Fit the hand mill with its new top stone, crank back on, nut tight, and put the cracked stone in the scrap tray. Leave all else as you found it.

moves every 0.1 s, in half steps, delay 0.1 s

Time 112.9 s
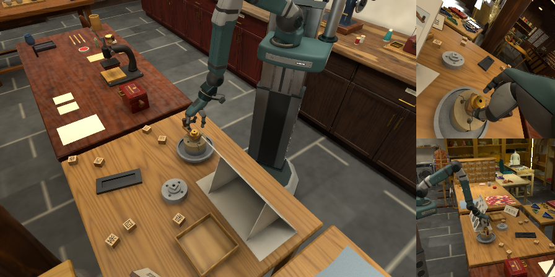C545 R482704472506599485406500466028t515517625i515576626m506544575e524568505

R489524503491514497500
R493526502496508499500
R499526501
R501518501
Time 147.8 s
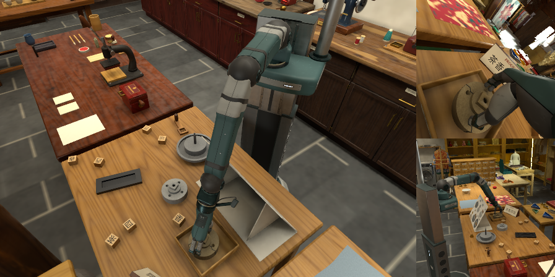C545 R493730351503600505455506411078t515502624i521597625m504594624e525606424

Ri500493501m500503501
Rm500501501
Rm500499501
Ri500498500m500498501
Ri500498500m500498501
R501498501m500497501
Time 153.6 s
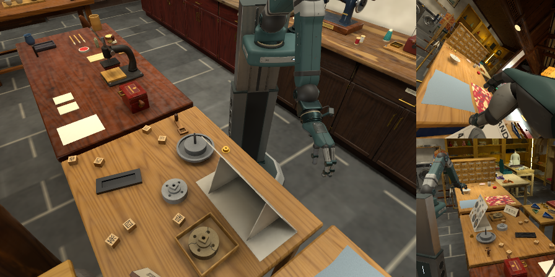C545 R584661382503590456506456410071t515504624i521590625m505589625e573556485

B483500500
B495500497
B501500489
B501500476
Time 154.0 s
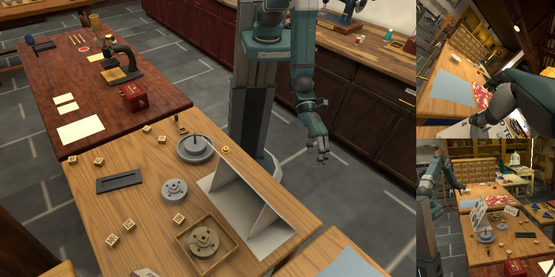C545 R583661388503590456506456410071t515504624i521590625m505589625e571556489

B500500463
R497498503 B500500452
B500500442
B500500434
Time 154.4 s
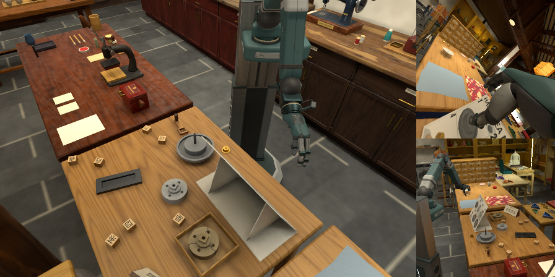C545 R562661387498590456496456410071t515504624i521590625m505589625e561556489

R497500499 B500500427
B500500423
B500500420
B500500419
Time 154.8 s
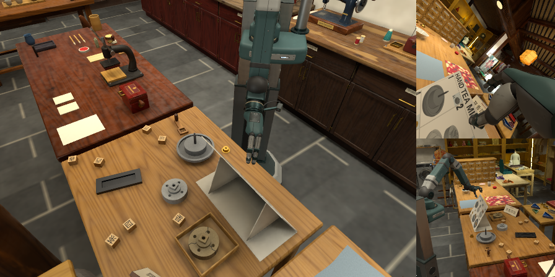C545 R523661392489590458477456413071t515504624i521590625m505589625e543556492

B500500419
B500500422
B500500427
B500500434
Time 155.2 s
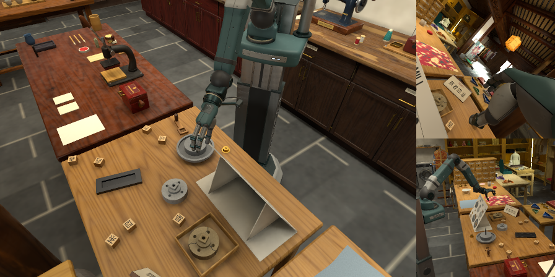C545 R483661407479590462457456421071t515504624i521590625m505589625e527556499

B500500443
B500500453
R502500501 B500500464
B500500475
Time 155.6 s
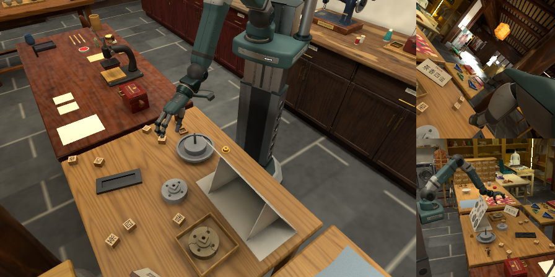C545 R459661422474590465445456429071t515504624i521590625m505589625e517556506

R501500498 B500500488
R502498497
R503500499
hold
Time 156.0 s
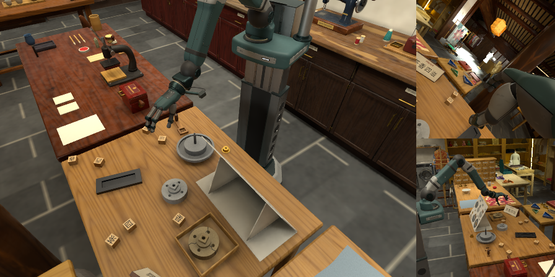C545 R454661425473590466443456430071t515504624i521590625m505589625e516556507

R499500502
hold
hold
R496520502504500498500
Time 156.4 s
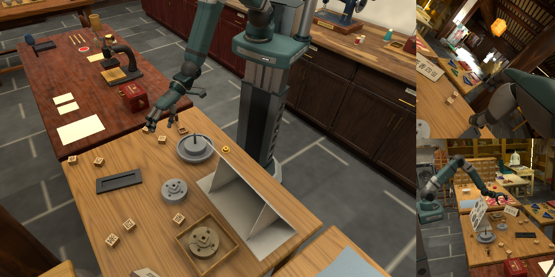C545 R455661425473590466443456430071t515504624i521590625m505589625e516556507

R490544505506502494500
R483570509509504494500
R479586511510504492500
R480596514513504489500
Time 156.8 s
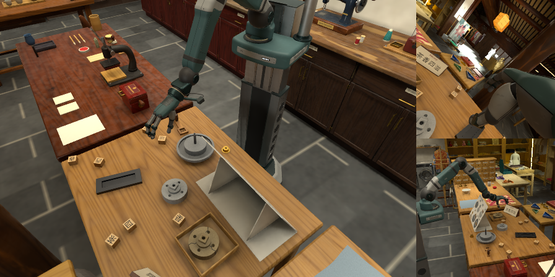C545 R452674427476593472440463429071t515504624i521590625m505589625e511564503

R477598514513504489500
R479600511513504489500
R484602507513502489500
R492602498514500488500
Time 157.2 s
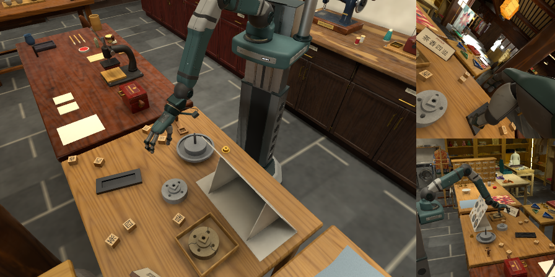C545 R448695429484597482436476427071t515504624i521590625m505589625e505578499

R497600489514500488500
R505594480512498488500
R510586476511496490500
R513566478510496492500
